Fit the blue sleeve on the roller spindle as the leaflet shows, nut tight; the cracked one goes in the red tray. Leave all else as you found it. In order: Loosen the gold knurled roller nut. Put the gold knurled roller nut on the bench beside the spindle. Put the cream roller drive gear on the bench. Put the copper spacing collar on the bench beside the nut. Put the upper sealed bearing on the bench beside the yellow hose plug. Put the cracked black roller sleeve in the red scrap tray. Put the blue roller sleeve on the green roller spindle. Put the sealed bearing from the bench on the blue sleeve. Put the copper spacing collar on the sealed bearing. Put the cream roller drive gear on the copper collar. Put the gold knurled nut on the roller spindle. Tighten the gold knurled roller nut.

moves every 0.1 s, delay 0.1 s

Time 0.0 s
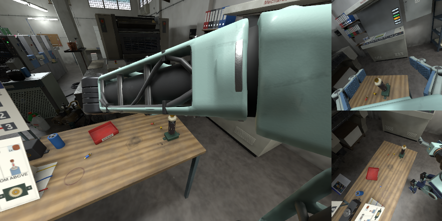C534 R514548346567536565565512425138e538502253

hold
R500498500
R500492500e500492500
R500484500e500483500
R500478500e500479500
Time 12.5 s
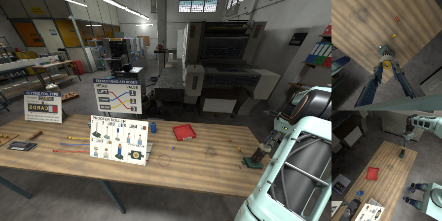C534 R648626353501600499559500581028e585533296

R499500500500450500500
R499500500500447500500e510501489
R499499500500447500500
R499499500500446501500
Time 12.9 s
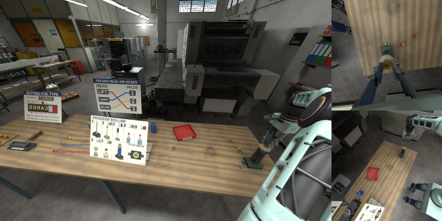C534 R648626353501600499489501599028e588533293

R499499500500446501500
R499499500500446500500
R499499500500446500500
R499499500500446500500
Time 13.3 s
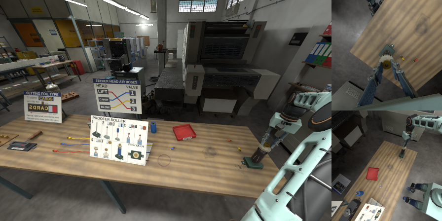C534 R648626353501600499420501559028e591534289

R499499500500446500500
R499499500500447500500e511505491
R499499500500446500500
R499499500500446500500
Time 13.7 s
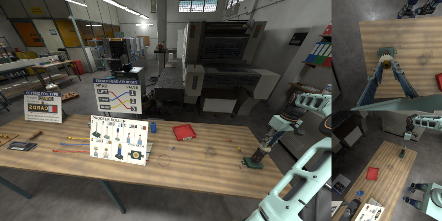C534 R648625353501600500402501481028e595535285

R499499500500447500500
R499499500500447500500
R499499500500446500500
R499499500500446500500
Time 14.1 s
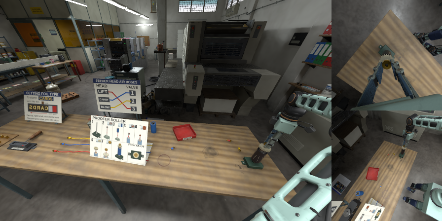C534 R648625353501600499447500415028e599537282

R499499500500447500500e510508492
R499499500500446500500
R499499500500450501500
R499499500500469501500
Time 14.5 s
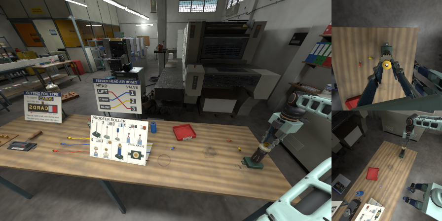C534 R648625353501600499524499403028e603540279

R499499500500489500500
hold
hold
R499499500500500500510
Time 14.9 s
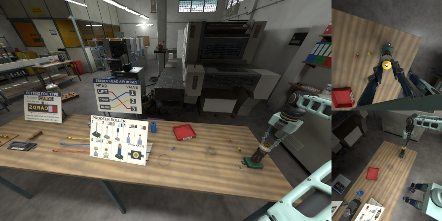C534 R648625353501600499542499409028e604541278

hold
hold
hold
R501501499500513500500
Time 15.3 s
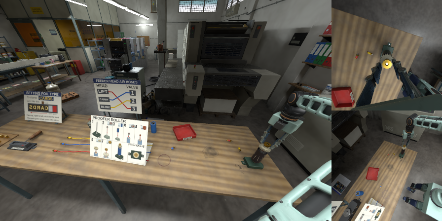C534 R648625353501600499542499409038e604541278

R500501499500534500500
R500500500500549500500
R500500501500553500500
R500499500500553500500e494495505
